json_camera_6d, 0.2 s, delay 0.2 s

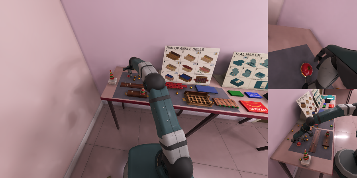R -45 -147 928, 0 70 71, -27 -69 67, 30, tips 16 16 107, 16 78 108, 6 43 74. Base. Camera 579, 0 -70 -72
{"arm": {"position": [-0.045, -0.147, 0.928], "rotation": [-0.962, 0.196, -0.191, -0.273, -0.687, 0.673], "gripper": 0.030, "thumb": [0.016, 0.016, 0.107], "index": [0.016, 0.078, 0.108], "middle": [0.006, 0.043, 0.074]}, "base": [0.000, 0.000, 0.000]}

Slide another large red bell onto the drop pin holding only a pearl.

{"arm": {"position": [-0.049, -0.134, 0.943], "rotation": [-0.962, 0.196, -0.190, -0.273, -0.687, 0.673], "gripper": 0.031, "thumb": [0.015, 0.015, 0.108], "index": [0.016, 0.079, 0.108], "middle": [0.006, 0.044, 0.074]}, "base": [0.000, 0.000, 0.000]}
